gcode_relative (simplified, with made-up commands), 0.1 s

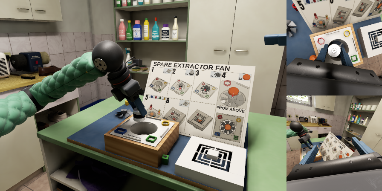R 692 -211 1265, 35 93 -7, 88 -30 37, 110. L 593 141 1017, 44 -16 -88, -35 -94 0, 40. Camera 134 -225 1263, 76 57 -32, 60 -80 -2

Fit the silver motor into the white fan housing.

T1 G91 G1 X0.1 Y-0.2 Z-0.1
T2 G91 G1 X-2.2 Y-7.9 Z-6.1 A0.1 B0.1 C-0.3 S0.3
